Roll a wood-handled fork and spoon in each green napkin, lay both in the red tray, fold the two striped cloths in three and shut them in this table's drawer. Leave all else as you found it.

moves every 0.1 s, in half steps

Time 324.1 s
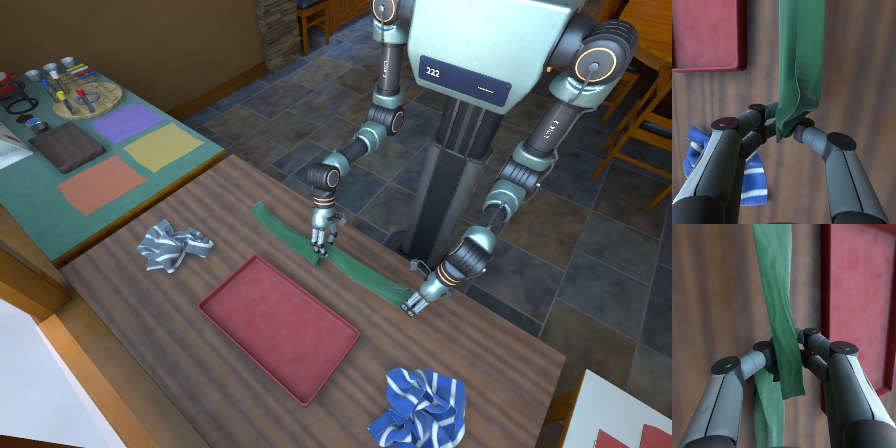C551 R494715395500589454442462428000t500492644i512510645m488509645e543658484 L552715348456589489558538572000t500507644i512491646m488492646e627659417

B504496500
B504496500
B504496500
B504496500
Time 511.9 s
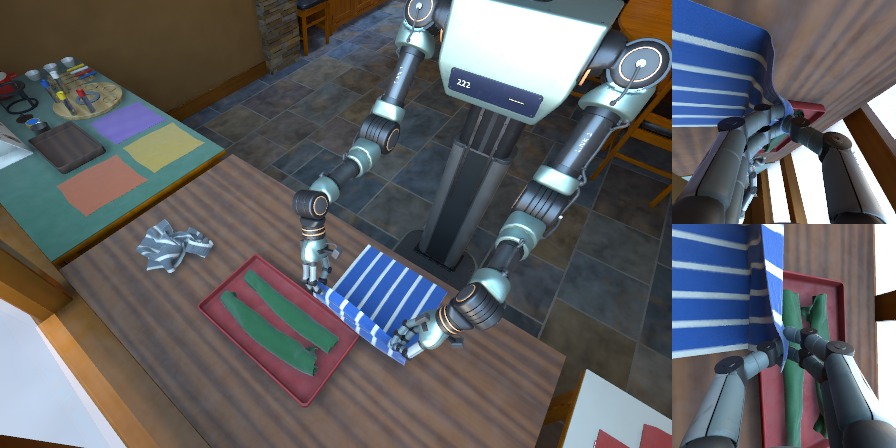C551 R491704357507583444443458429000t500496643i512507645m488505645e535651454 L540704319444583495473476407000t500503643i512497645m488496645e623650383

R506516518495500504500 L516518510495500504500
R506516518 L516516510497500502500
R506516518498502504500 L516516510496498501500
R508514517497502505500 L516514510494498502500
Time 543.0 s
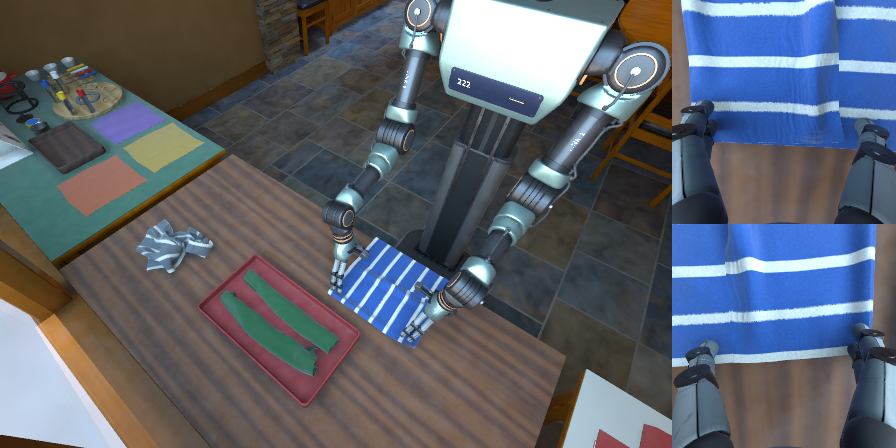C551 R515734387519596479437496422126t500418642i512580643m488580643e549659462 L564734350476596514562504578126t500586639i512420643m488419643e630660400

R501500502500500500500t500502501 Lt500492504i500509504m500509504
Lt500495502i500504502m500505502
Lt500498502i500501501m500503502
Lt500499501i500499500m500502501
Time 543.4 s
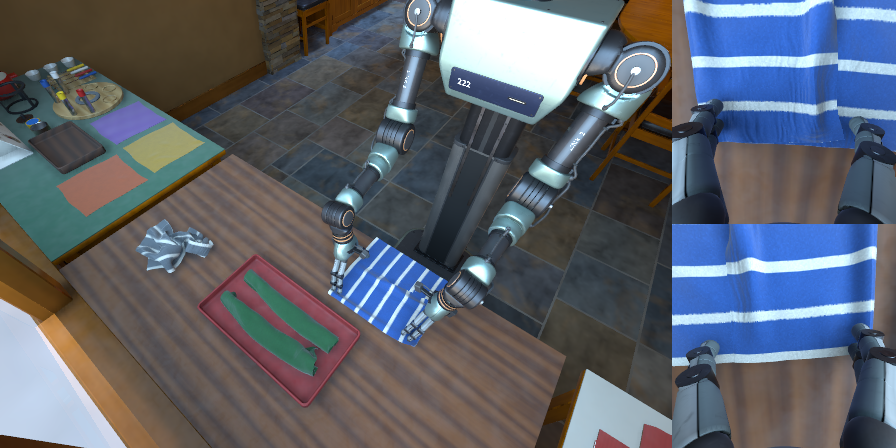C551 R515734387519596480437496422126t500419642i512580643m488580643e549659462 L564734350476596514562504578126t500582641i512426646m488424645e630660400

L502502503
Rt500502501 L504504505t500497502i500502501m500504502
R501498502 L506504508
R502498503 L507504509
R505500506 L510504513
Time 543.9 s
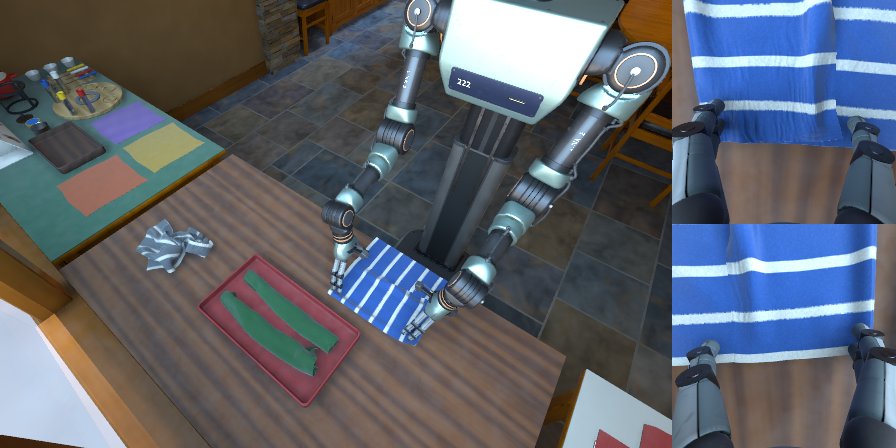C551 R515733387519596480437496422126t500419642i512580643m488580643e549659462 L564734350476596514562504578126t500580643i512428647m488425646e630660400

R506498508 L511504514t500498501i500501500
R511494514497500502500 L516498520497500502500
R519486521494500505500 L520490525494500505500m500503501
R529472533492500506500 L525474531493500508500t500497502i500502500m500504501
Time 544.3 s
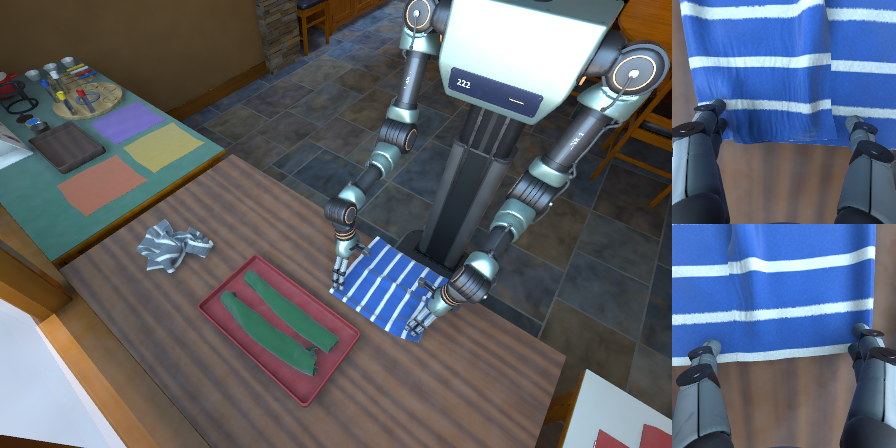C551 R517732389518596478437494422126t500420643i512580643m488580643e552661466 L567733353475596512562506578126t500578643i512429647m488427647e633662405

R535458544492500506500t500499500 L528460539493500508500
R541450552494500505500 L532448544492500506500t500499500i500495498m500496498
R544450552494500505500t500499499 L532448541492500506500t500508495i500486494m500487494
R527468535 L523466525
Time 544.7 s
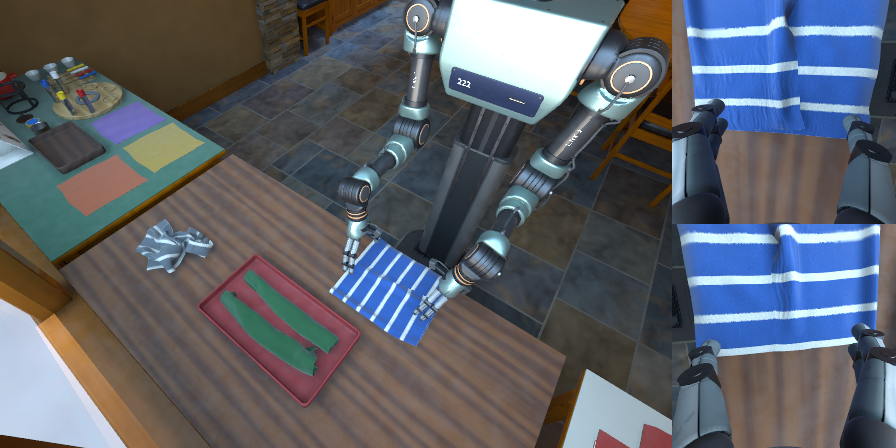C551 R525723399514595473438487423126t500419643i512580643m488580643e565665477 L573724361470595507561513578126t500578644i512425645m488425645e640665419

hold
hold
R499500498500500500500 L499500498m500499499
hold
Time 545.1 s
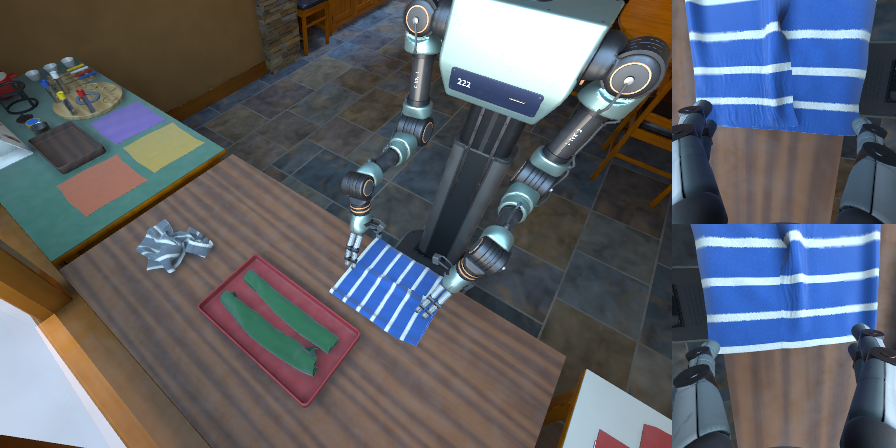C551 R526722400513595473438487423126t500419642i512580643m488580643e567665479 L574722362470595507561514578126t500585640i512417641m488417642e641665420

hold
Lt500499501i500501500m500501500
Lt500496503i500503502m500503502
Lt500493504i500506504m500506504
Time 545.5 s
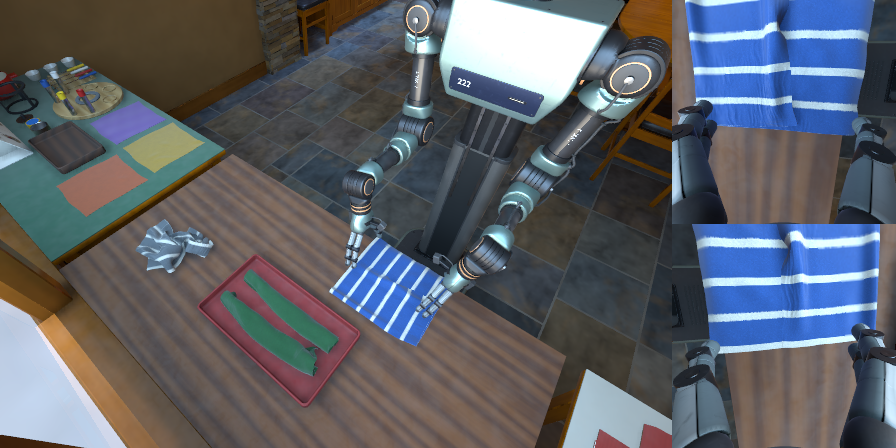C551 R526722400513595472438486423126t500419642i512580643m488580643e568665479 L574722362470595507561514578126t500584640i512418642m488418642e641665420

Lt500492505i500508505m500508505
Lt500493504
Lt500496502
hold
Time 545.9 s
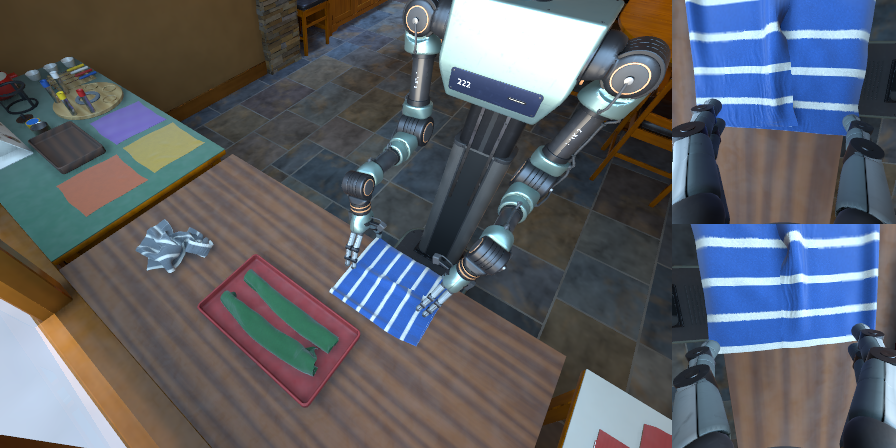C551 R526722400513595472438486423126t500419642i512580643m488580643e567665479 L574722362470595507561514578126t500576645i512425646m488425646e641665420

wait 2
Rm500499500
Rt500502501i500498501m500498501
Rt500504503i500496503m500496503
Rt500505503i500495503m500495503
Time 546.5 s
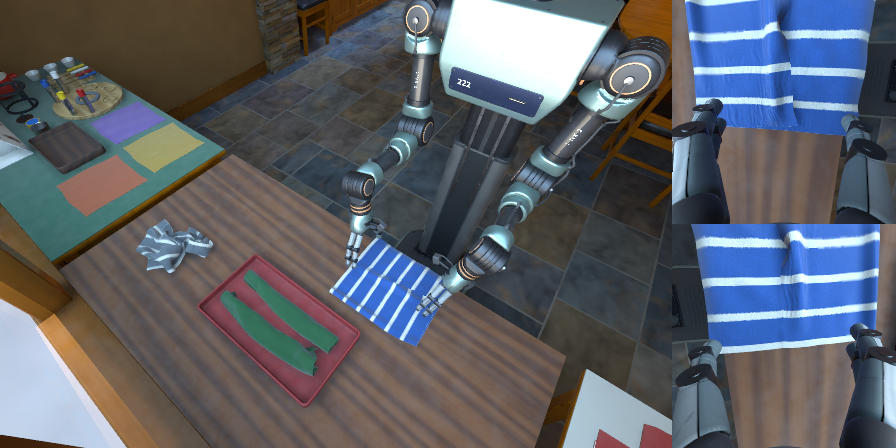C551 R526722400513595472438486423126t500421643i512578645m488578645e567665479 L574722362470595507561514578126t500575645i512426647m488426646e641665420

Rt500504503
Ri500497501
hold
hold
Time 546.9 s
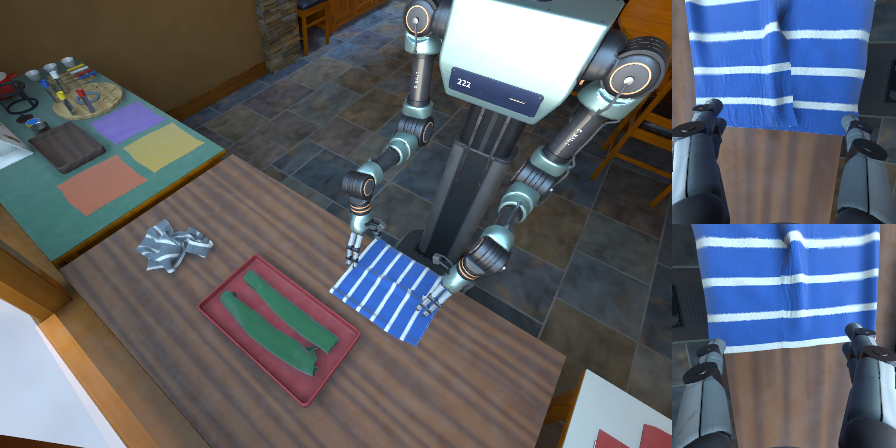C551 R526722400513595472438486423126t500424646i512574646m488575646e567665479 L574722362470595507561514578126t500575645i512426647m488426646e641665420

R507496509498500501500t500502500i500498500m500497501 L509496508497500502500t500499500i500502500m500502500
R512492516496500501500t500504501i500497501m500496501 L514492514497500505500t500497501i500503501m500503501
R516492520494500502500t500511503i500492503m500491503 L518492519497500505500t500490504i500508503m500508503
R516492520494498502500t500506500i500495500m500495500 L518492516497500505500t500496500i500504500m500505500
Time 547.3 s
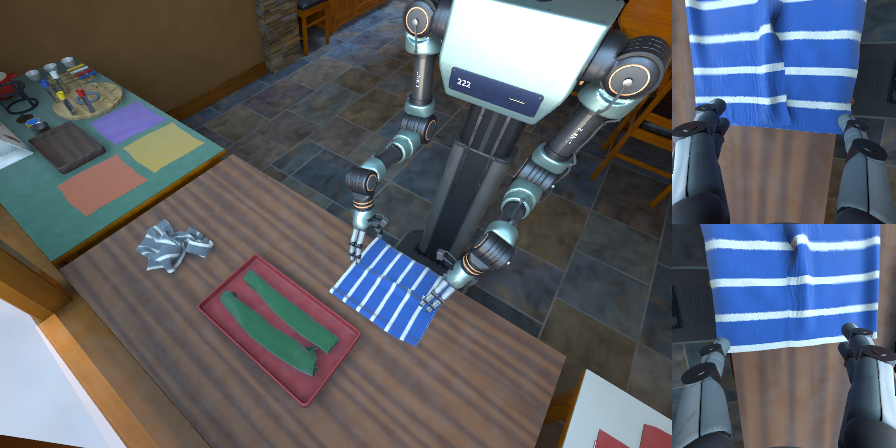C551 R528721403512594470438483423121t500431647i512569648m488569648e570665482 L577721365467594505561517577122t500569647i512430648m488430648e644666424

R516494518494498502500t500502498i500497499 L518492516497502505500t500498499m500503499
R514494514494500502500t500503498i500496499m500495499 L517494515498502504500t500497498i500504498m500504498
R512496516494500502500t500502500i500501500m500500499 L517496515498500504500t500496500i500499500m500499500
R514496517494500502500t500507502i500494501m500494501 L517496515497500505500t500493501i500505501m500505501
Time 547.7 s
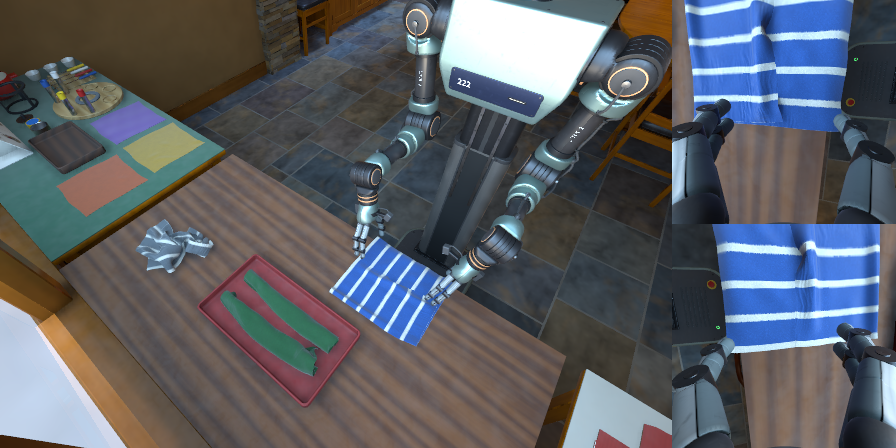C551 R531720406511593466439480424114t500434646i512566647m488565647e575665487 L579720367464593504561520577115t500566646i512434647m488434647e648666428

R514496517496500501500t500504500i500494500m500496500 L515496516497500505500t500497500i500505500m500504500
R515496519496498501500t500506499i500491499m500492500 L515496516497502505500t500492499i500510499m500510499
R512498516494498502500t500507499i500491499m500491499 L514496514497502505500t500493499i500508499m500509499
R512498516494500502500t500499500i500501500m500499500 L514498514497500505500t500493499i500509499m500510499
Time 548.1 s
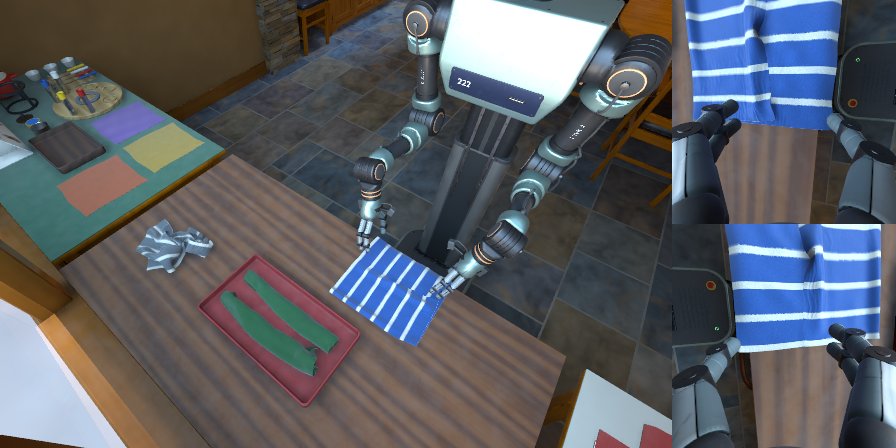C551 R533720409510592462440476424096t500442646i512556647m488556647e578665492 L583719370460592501560525576096t500557646i512443647m488444647e653665433

R512498516494500502500t500508501i500495501m500494501 L513498513497500505500t500495500i500504500m500504500
R512498516494500502500t500502500i500494500m500495500 L514500514498500504500t500495500i500504500m500505500
R511498514494500502500t500509499i500490499m500490499 L513498513497500505500t500494500i500505500m500505500
R511498514496498501500t500508499i500491499m500491499 L513498513497502505500t500493500i500509500m500505500
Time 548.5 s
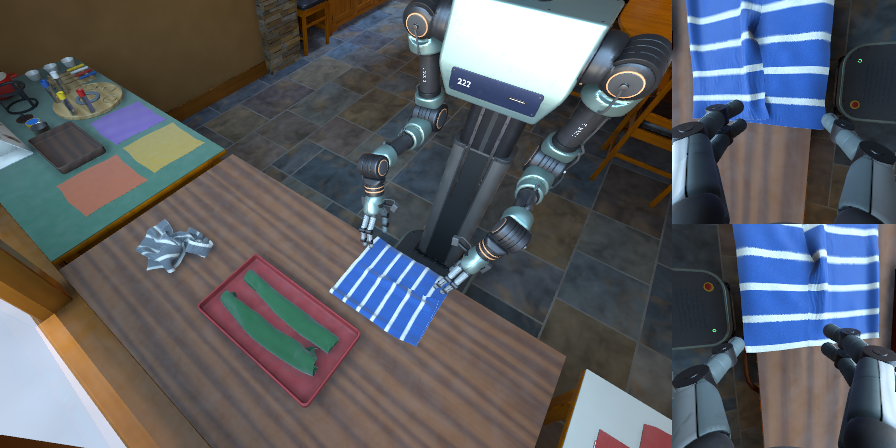C551 R536719412509591459440472425084t500448646i512549647m488549647e582664496 L585719373457590499559529575084t500551646i512449647m488450646e657665437

R511498514494498502500t500508499i500496499m500496499 L513498513497502505500t500492500i500505500m500505500
R511500514494500502500t500506500i500495500m500495500 L513498513497500505500t500493500i500505500m500505500
R511500514494500502500t500506500i500495500m500495500 L511500514497500505500t500494500i500505500m500505500
R510500513494500502500t500507500i500495500m500495500 L510502513t500494500m500505500
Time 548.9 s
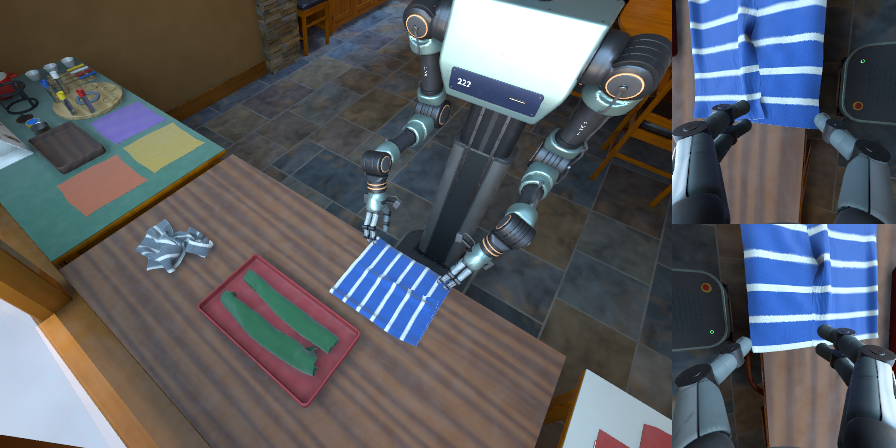C551 R538719415508589455441468426070t500456646i512543647m488543646e585663500 L587719375454589498559532574070t500543646i512456647m488456646e661664440

R510502513t500507500i500495500m500495500 L511504511497500502500i500505500m500505500
R510506513497500502500t500504500i500495500m500495500 L510504510495500504500t500496500i500505500m500505500
R510506513495500504500t500504500i500495500m500495500 L510506513495500504500t500496500i500505500m500505500
R510508513495500504500t500505500i500495500m500495500 L510508513495500504500t500495500i500505500m500505500
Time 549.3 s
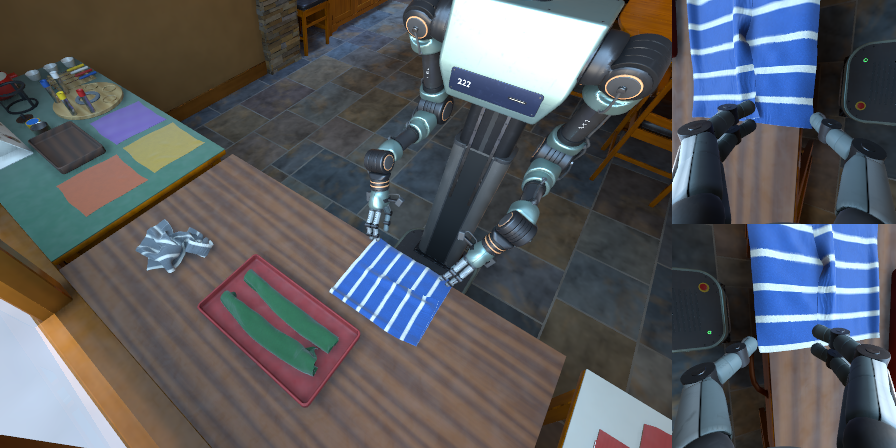C551 R539721417507588453441465427060t500461646i512539646m488538646e587662504 L589721377453588495558535573061t500538646i512461647m488461646e664662443

R507508512495500504500t500505500i500495500m500495500 L510508513497500505500t500495500i500505500m500505500
R507510512495500504500t500505500i500495500m500495500 L509510511497500505500t500495500i500505500m500505500
R509510511494500502500t500505500i500495500m500495500 L509512508495500504500t500495500i500505500m500505500
R509512511494500502500t500505500i500495500m500495500 L510512510495500504500t500494500i500505500m500505500
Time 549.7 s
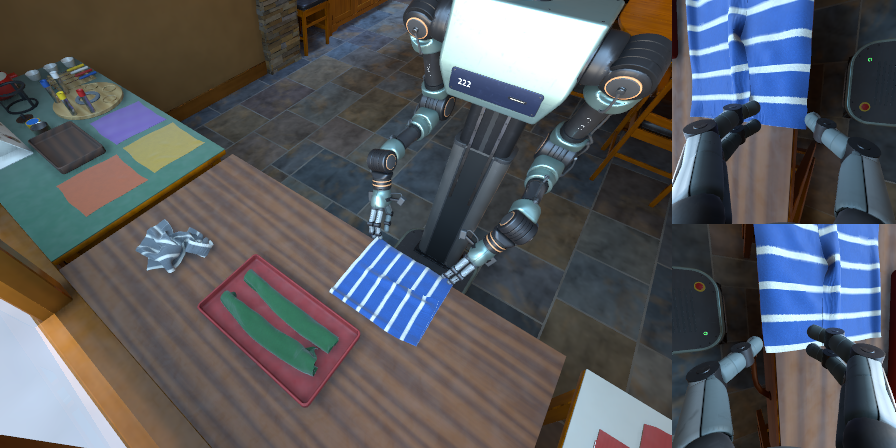C551 R541723419505586449442461428047t500468646i512533647m488532647e590660508 L591723379450586492557540572048t500532646i512467647m488467647e667661446

R506512511495498504500t500505500i500495500m500495500 L507512509i500505500m500505500
R506514511495498504500t500506500i500495500m500495500 L507512509497500502500t500494500i500505500m500505500
R507514509495500504500t500505500i500495500m500495500 L506514508495500504500i500505500m500505500
R506514508t500506500i500495500m500495500 L507514509495500504500t500494500i500505500m500505500
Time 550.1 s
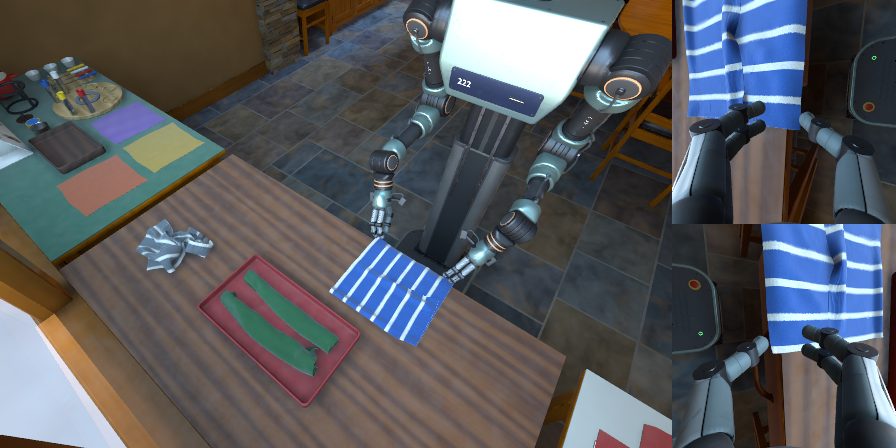C551 R542726421503585447444457429035t500474646i512527647m488527647e591659511 L592726381448585490556543571036t500525646i512472647m488472647e669660448

R506512508497500502500i500495500m500495500 L506512508497500505500i500506500m500505500
R505512506494500505500t500503499i500499500m500499500 L506512508495502507500t500498500m500505500
R505512506487500510500t500508498i500494499m500494499 L505512506487502510500t500496498i500504499m500503499
R506512508481500515500t500499500i500498500m500498500 L505512506481500515500t500502500i500501500m500501500
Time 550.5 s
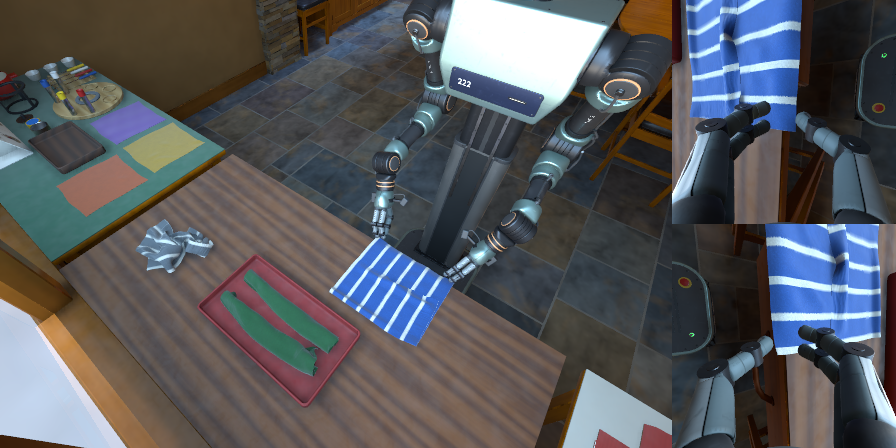C551 R543729422499581442446450432025t500480645i512522646m488522646e592658513 L593729382443581486554550567026t500521645i512478646m488477646e672659450

R506512508478500517500m500499500 L506512508478500517500
R506512508476500519500t500495501i500502501m500502501 L506512508476500519500t500504500i500498500m500499500
R505514506476500519500t500496500i500502500m500503500 L505514506476500519500t500502500m500499500
R504516505478500517500i500502500 L502516503480500516500t500502500m500499500
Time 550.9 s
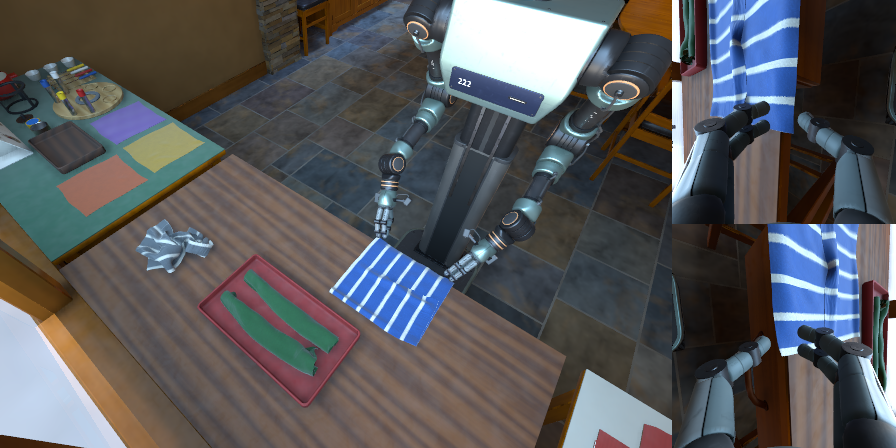C551 R544731423489570429454433442030t500476645i512523647m488523647e595655519 L594731383433569473546567558031t500525645i512476646m488477646e676656455

R500520500486500511500 L500520500487500510500i500499500
R496524498t500499500i500502500m500501500 L499524496i500499500m500499500
R492522493m500501500 L495522494t500501500
R493518491i500501500 L493518491m500499500
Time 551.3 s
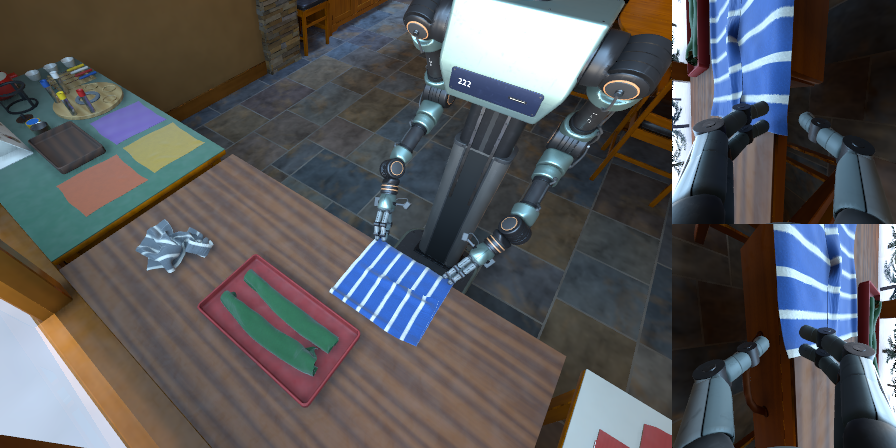C551 R543736422487566426456429445033t500474645i512525647m488524646e594656519 L593736382431566471544571555033t500526645i512475646m488476646e676656453

R489510486 L487510487
R485502481 L485502481
R484498480 L484498480
R486498483t500502500i500497500m500497500 L486498483t500497500i500503500m500503500
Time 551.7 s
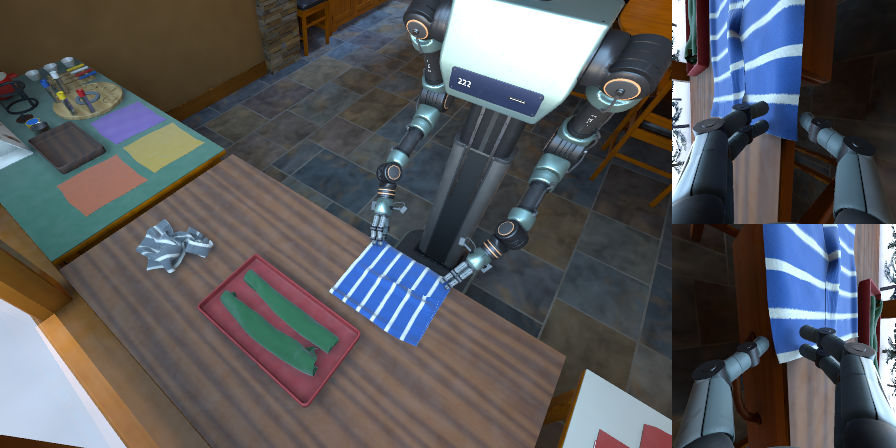C551 R540737419487566426456429445033t500474645i512525647m488525646e591658516 L590737378431566471544571555034t500526645i512475646m488475646e674658450

R494494492t500505499i500496499m500496499 L493494491t500495498i500504499m500504499
R499488498t500503500i500497500m500497500 L499486498t500497500i500503500m500503500
R502482503t500501500i500499500m500499500 L504482505t500498500m500501500
R502478503t500505499i500495499m500496499 L504480505t500493498i500505499m500505499
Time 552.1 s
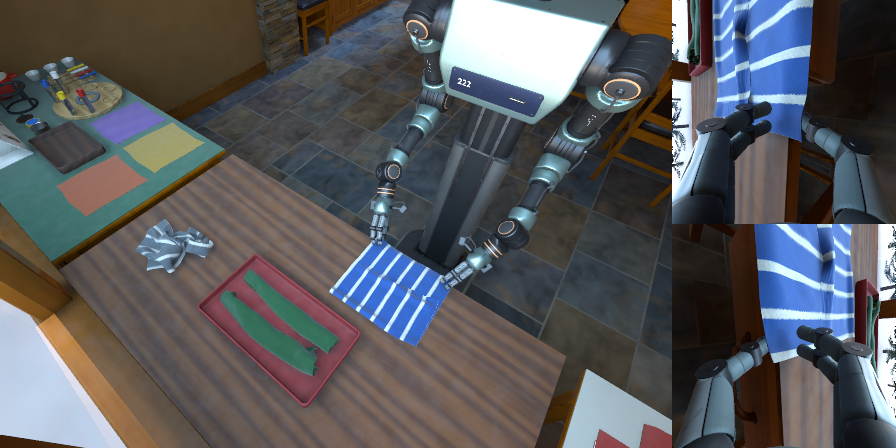C551 R540734418487566426456429445027t500478645i512522646m488522646e591658516 L590734378431566471544571555027t500522645i512479646m488478646e674658450

R501480502t500502500i500497500m500498500 L501480502t500496500i500504500m500504500
R500484500t500504501i500496501m500496501 L497482500t500497501i500504501
R500486497t500503501i500497501m500497501 L496486498t500499502i500503501m500503501
R498488497t500504500i500496500m500496500 L498488497t500497501i500504501m500503501
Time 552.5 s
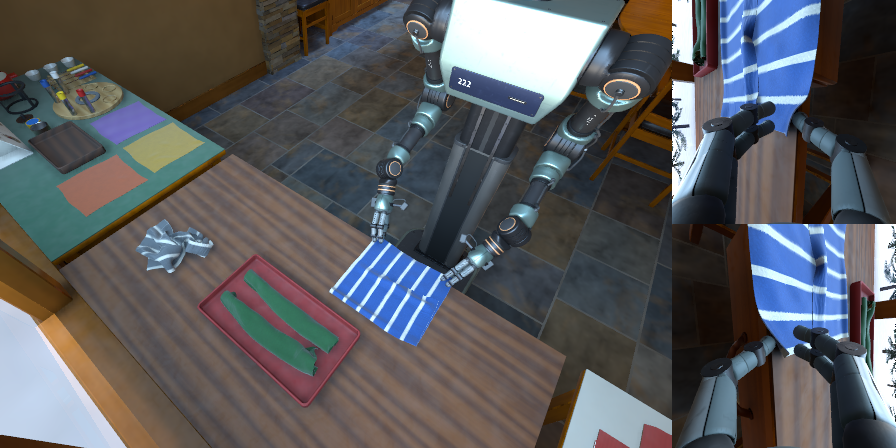C551 R540731418487566426456429445019t500482646i512518647m488518647e592657516 L590731378431566471544571555018t500518646i512483647m488483646e674658451

R498492497t500502499i500497499m500498499 Lt500499499i500502499m500500501
Rt500508497i500493498m500494498 Lt500493497i500506498m500505498
Rt500501500i500498500m500497500 Lt500499500i500501500m500501500
Rt500504499i500497499m500497499 Lt500495499i500504499m500505499
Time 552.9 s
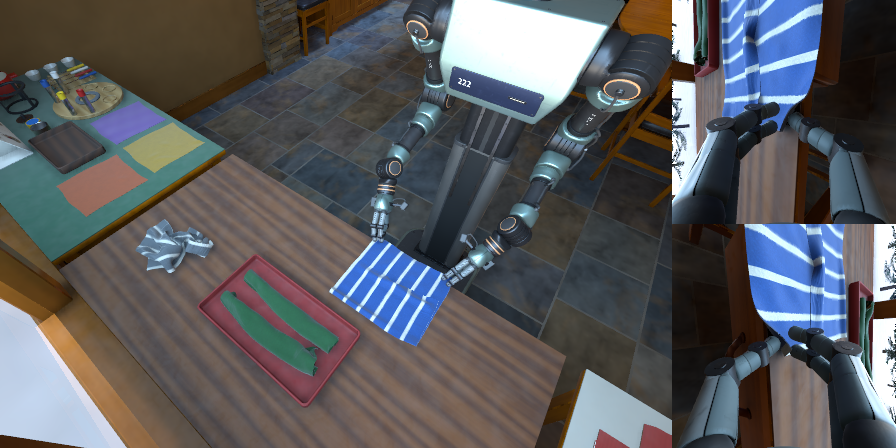C551 R540730418487566426456429445010t500487644i512513646m488514646e592657516 L590730378431566471544571555011t500514644i512487646m488485646e674658451

Rt500509497i500493498m500493498 L500498500t500492497i500507498m500507498
Rt500513495i500490496m500490497 Lt500501501i500499500m500500501
Rt500509497i500492498m500493498 Lt500504502i500497501m500498501
R499500498t500503499i500497499m500497499
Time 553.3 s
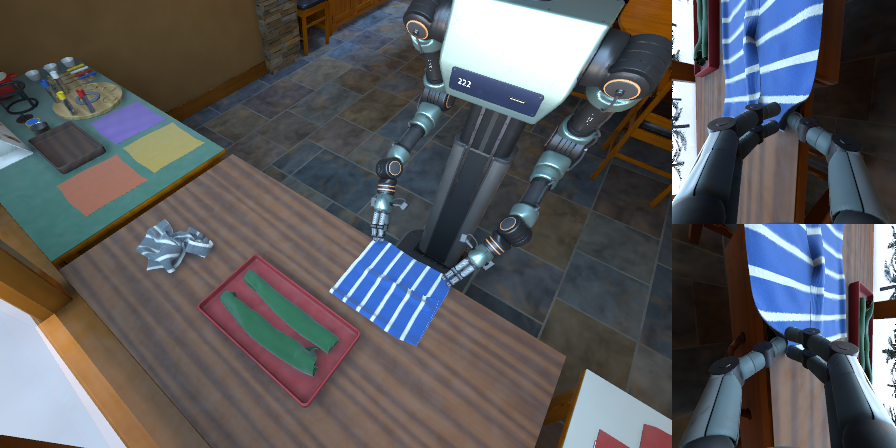C551 R540730418487566426456429445000t500494642i512509645m488509644e592657516 L590730378431566471544571555009t500513645i512488646m488487646e674658451

Rt500500501i500498500m500499500
Rt500498501i500499500m500500501
Rt500497502i500500501m500501501
Ri500501501m500501501
hold
Rt500498501
hold
R501500502m500501501 L500500500t500498499i500501499m500502499
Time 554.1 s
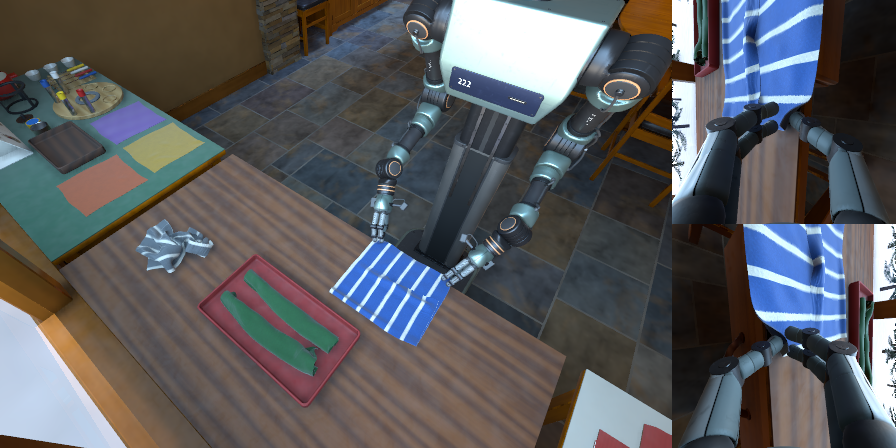C551 R539730417487566426456429445003t500490645i512509646m488510646e592657516 L590730378431566471544571555011t500515646i512486646m488486647e674658451

R501502502t500498501i500502501m500502501 L498504501t500494498i500504499m500504499
R501504502m500501501 Lt500498500i500501500m500502500
R500506500 L500504503t500492497i500505498m500506498
Rt500502499i500499499m500498499 L501504502t500502501i500498501m500499501
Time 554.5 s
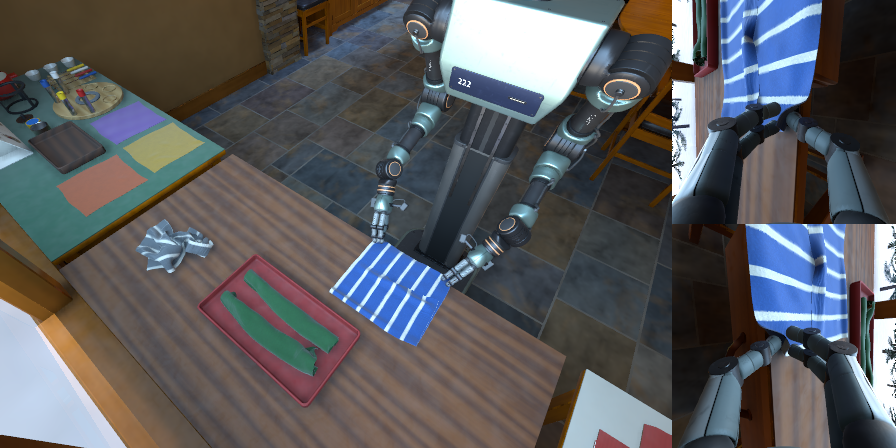C551 R540731417487566426456429445006t500488645i512510647m488511647e592657516 L590731378431566471544571555005t500511644i512489646m488489646e674658451

R502502499t500506498i500495498m500494498 Lt500494498i500505499m500505499
Rt500510496i500492497m500492497 L500500500t500489495i500509497m500509496
Lt500483491i500514494m500514493
R501500502t500509496i500492497m500492497 Lt500486493i500512495m500512495
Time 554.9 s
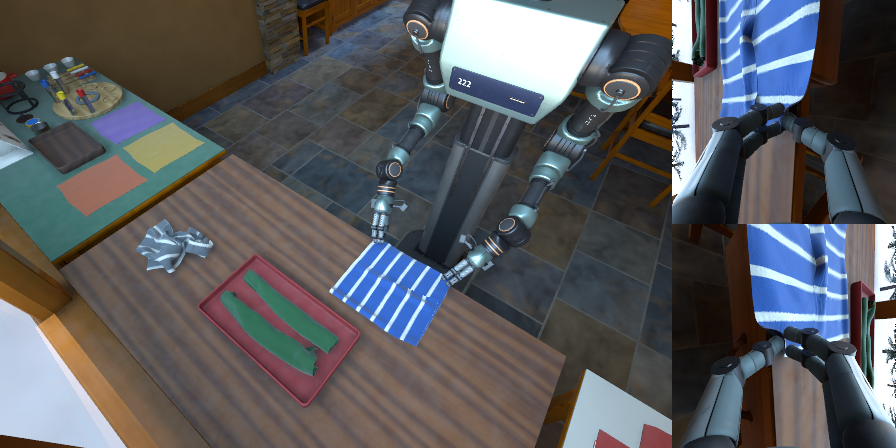C551 R540732417487566426456429445000t500491644i512508645m488508646e592657516 L590732378431566471544571555000t500505642i512493644m488493645e674658451

Rt500516492i500488495m500487494 L500500500t500487493m500512495
Rt500518491i500486494m500486494
R500500500t500518490m500485493 Lt500487493i500511495
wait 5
L500500500
hold
hold
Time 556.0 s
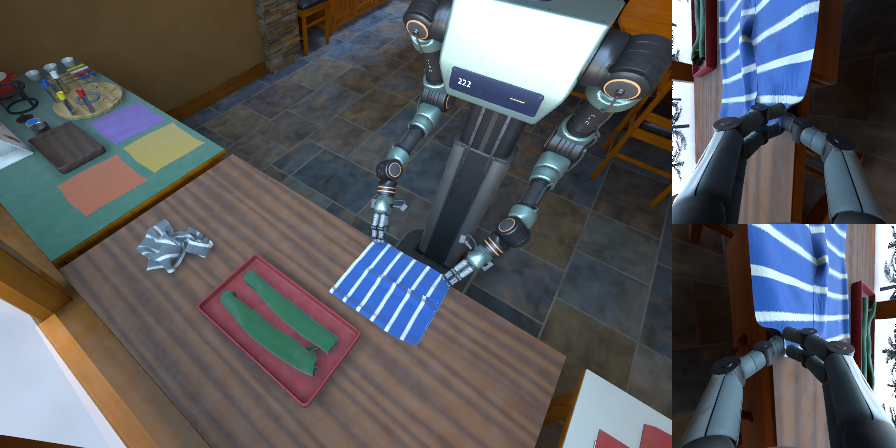C551 R540732417487566426456429445000t500492644i512507645m488509646e592657516 L590732378431566471544571555000t500504642i512494644m488494645e674658451

hold
R500494500502500499500 L499496498
R499490498 L499490498
R498486497500500497500 L498484497502500499500
R498482497502500496500 L498480497504500499500
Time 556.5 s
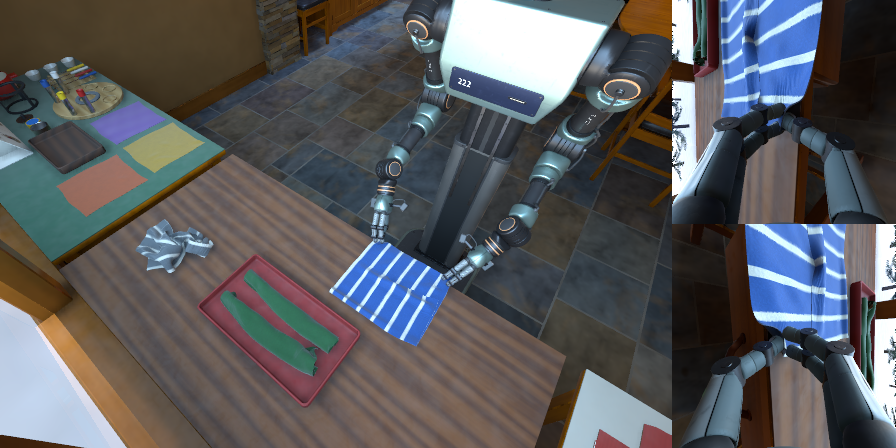C551 R540730417488567427455430444000t500492644i512507645m488509646e592657516 L589730377431566471545570555000t500504642i512494644m488494645e674658451

R495476497 L493478495
R494472492502498499500 L494474492502500499500
R494472492502498499500 L494472492503500498500
R493470491 L494468492
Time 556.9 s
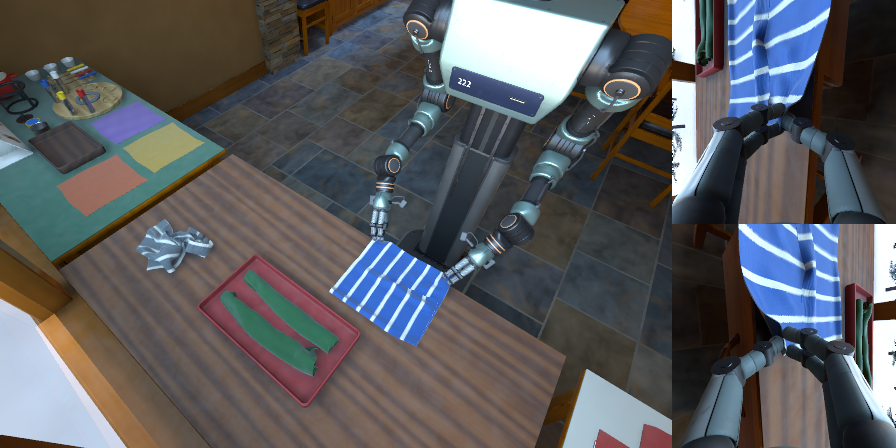C551 R539726416489568427455432443000t500492644i512507645m488509646e592657515 L588726376432568472545569557000t500504642i512494644m488494645e673658451

R493466491502500496500 L494466492503502500500
R493464491 L493464491503502500500
R491460489502498496500 L491462489506502498500
R489456486503498495500 L489456486508502497500
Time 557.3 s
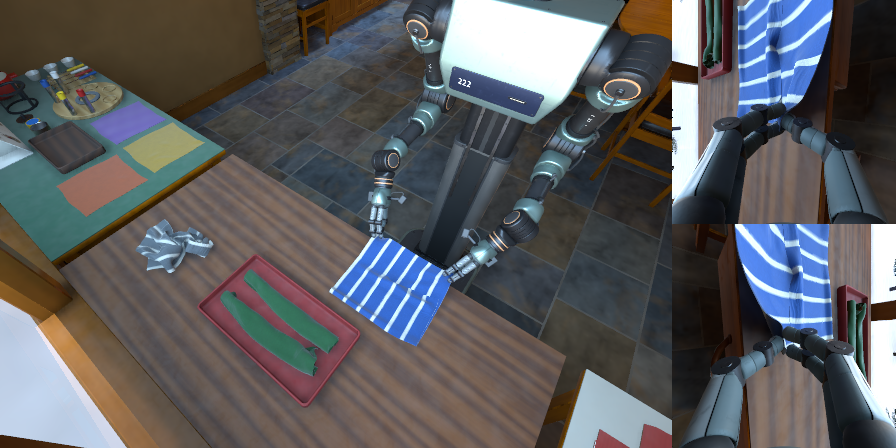C551 R537718414491569428453434442000t500492644i512507645m488509646e592658514 L587718374432569475546566558000t500504642i512494644m488494645e673659450

R484448482505498493500 L485448481508502497500
R481442479504498492500 L483440478506502498500
R480434475504498492500 L481434476507502499500
R480430475504496492500 L481430476509504498500
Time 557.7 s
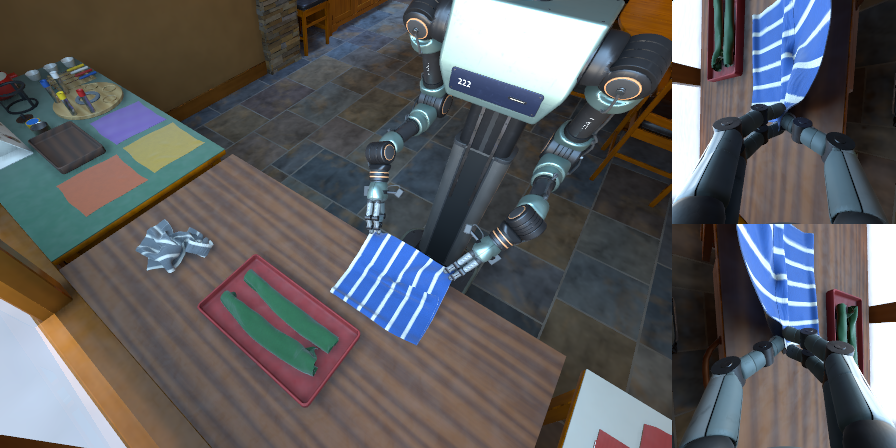C551 R534707410496572430451438439000t500492644i512507645m488509646e588661510 L583707370433571480548563561000t500504642i512494644m488494645e670661445

R481426476505496493500 L481426476509504498500
R482428481505498493500 L484428480508502497500
R486430483504498492500 L488430484508502497500
R490432487502498493500 L489432489509502498500
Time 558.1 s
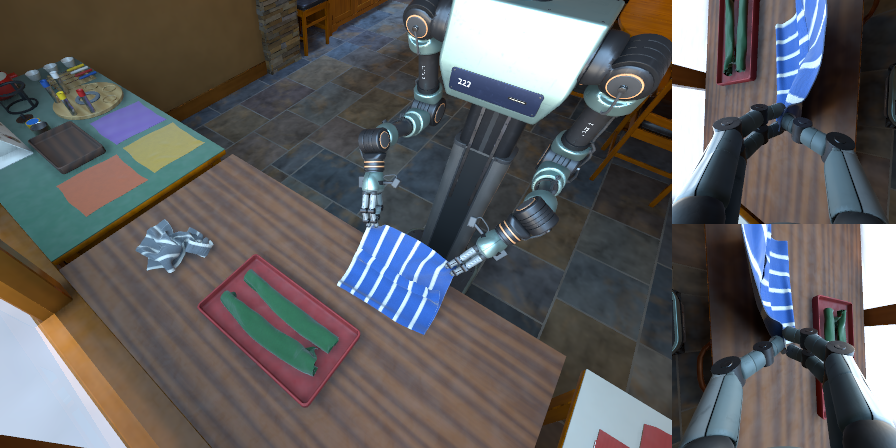C551 R530692405501574433449443436000t500492644i512507645m488509646e581664503 L580692366434574485551558564000t500504642i512494644m488494645e665664437

R494432492501496494500 L493432491507504499500
R495434494498496494500 L495432494505504503500
R496436495498496494500 L498434497504504505500
R496436498498496494500 L499438498505504503500
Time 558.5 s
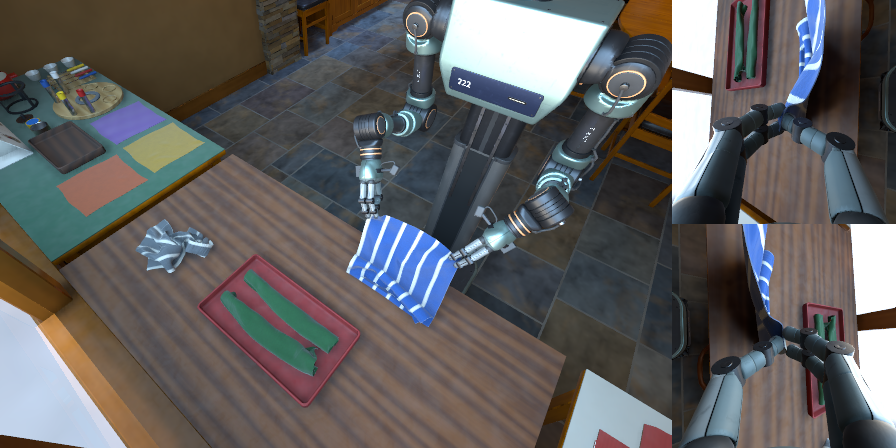C551 R529679403506574433448445435000t500492644i512507645m488509646e573666499 L578679364433574490552556565000t500504642i512494644m488494645e664666427

R496434498498496494500 L498436497505504503500
R498438497498496494500 L498438497505504503500
R499438498498496494500 L499438498505504503500
R499436498 L499434498504504505500
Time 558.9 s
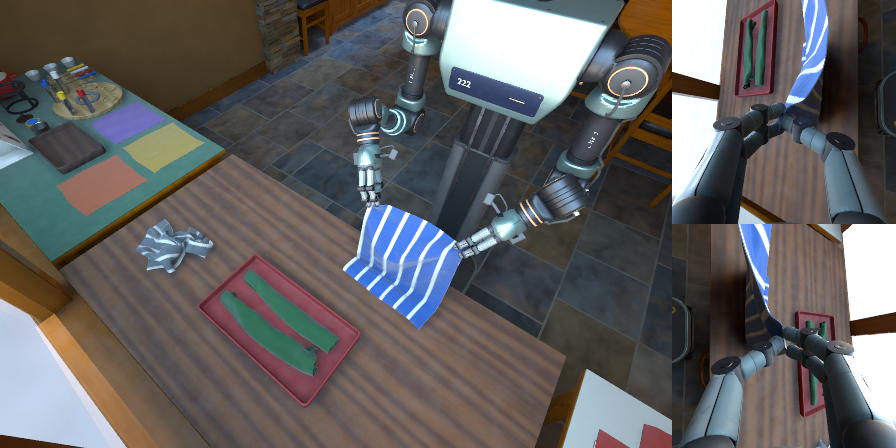C551 R528666403511573432448446434000t500492644i512507645m488509646e562666496 L578666363431573495552554566000t500504642i512494644m488494645e663666416

R500436500496496495500 L500436500504504505500
R500436500498496494500 L500436500505504503500m500512494
R498436501498496494500 L500436500505504503500
R497440500498498494500 L500440500
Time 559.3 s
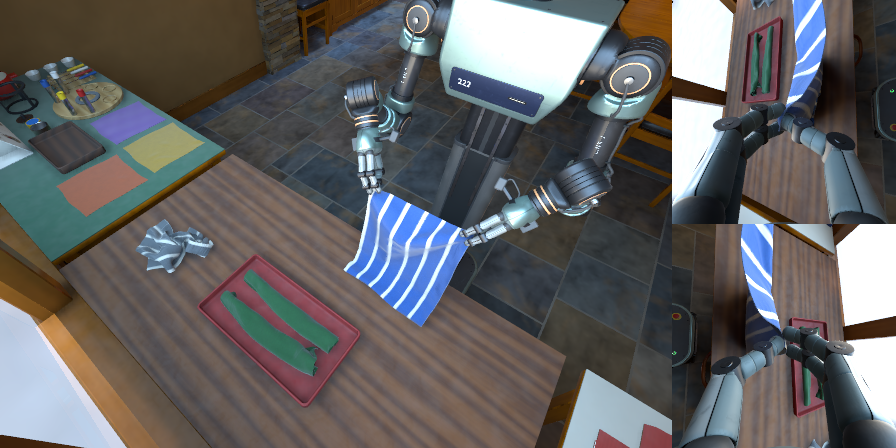C551 R528653402515571431447447434000t500492644i512506645m488509646e550665492 L578653363429571499553554566000t500504642i512494644m488494645e663664403

R500462500498498497500 L501462502501502502500
hold
hold
hold
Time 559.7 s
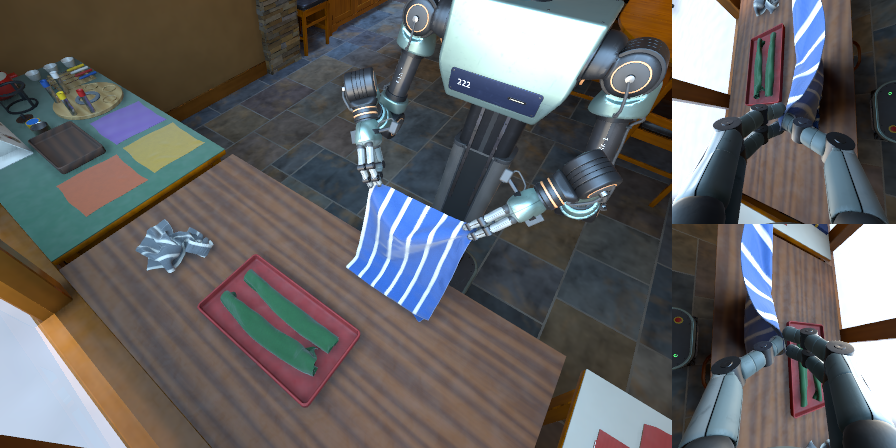C551 R527648402516570431447447434000t500492644i512506645m488509646e545665490 L577648363429570500553553566000t500504642i512494644m488494645e663663398

hold
hold
hold
hold
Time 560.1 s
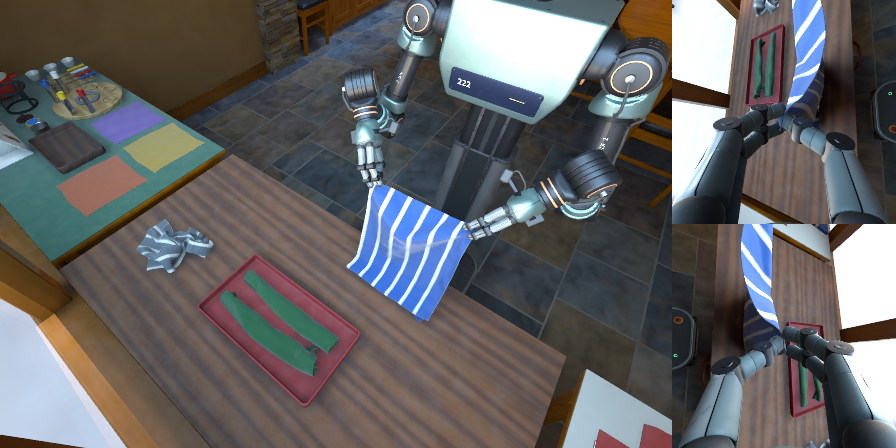C551 R527648402516570431447447434000t500492644i512506645m488509646e545665490 L577648363429570500553553566000t500504642i512494644m488494645e663663398

hold
R502494503 L501492502
R502482503e499482498 L501480502e500482497
R501464502e499466498 L501464502e502464499
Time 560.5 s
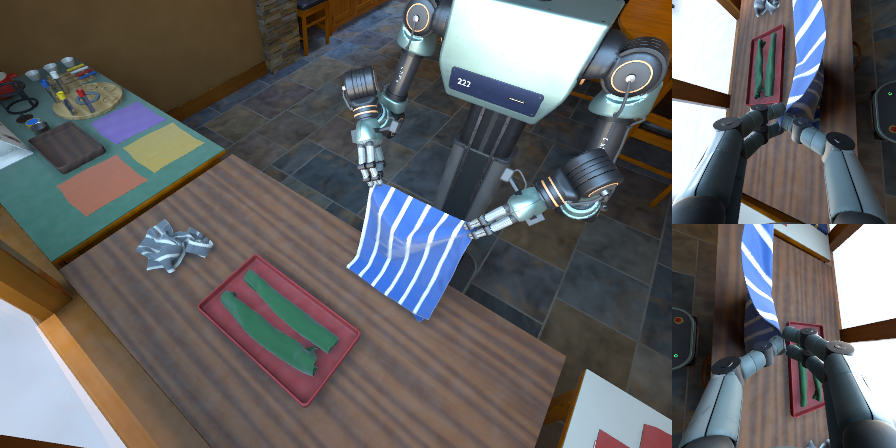C551 R528647402516570431447447434000t500492644i512506645m488509646e545664490 L577647363429570500553553566000t500504642i512494644m488494645e662662398

R501450502e496454495 L501452502e500454497
R501444502e493454491 L502446503e495454491
R501450502e495456494 L502450503e497456492
R500454503e498458497 L501454502e498458497
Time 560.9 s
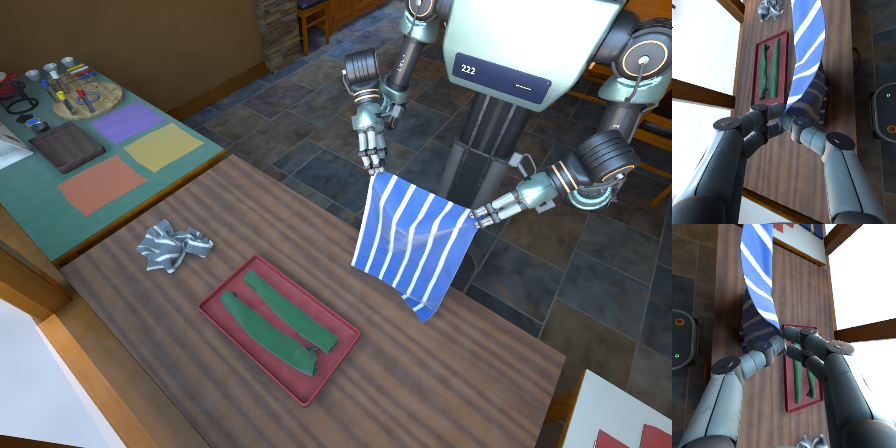C551 R528637402516570431447447434000t500492644i512506645m488509646e544654489 L578637363429570500553553566000t500504642i512494644m488494645e662653397

R501460504e500458500 L501458502e500458500
R502458503e502458499 L501458502e500458500
R501460502e502458499 L501458502e500458500
R501460502e503458500 L501460502e500458503
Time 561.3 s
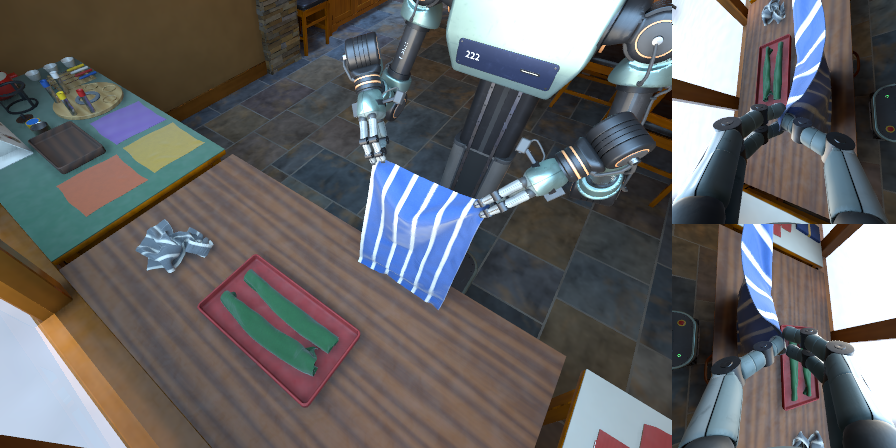C551 R528628402516570431447447434000t500492644i512506645m488509646e544646489 L578628363429570500553553566000t500504642i512494644m488494645e662644397

R501470502e508460507 L501470502e505462509
hold
hold
hold
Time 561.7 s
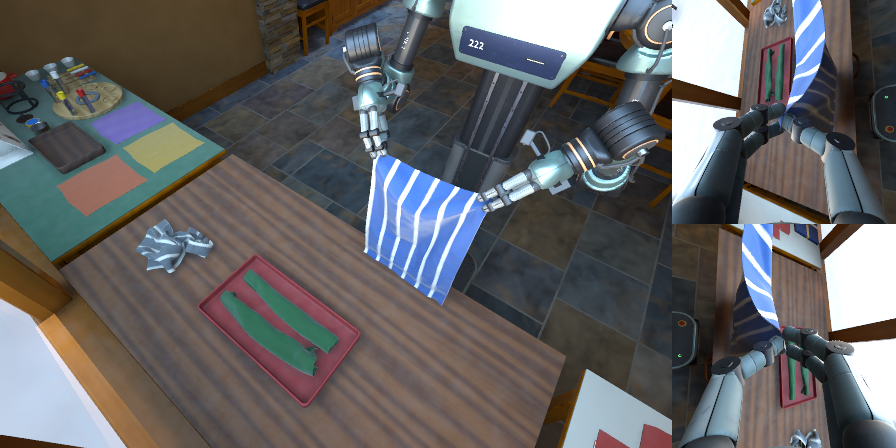C551 R528625402516570431447447434000t500492644i512506645m488509646e545641491 L578625363429570500553553566000t500504642i512494644m488494645e663640398

hold
hold
hold
hold
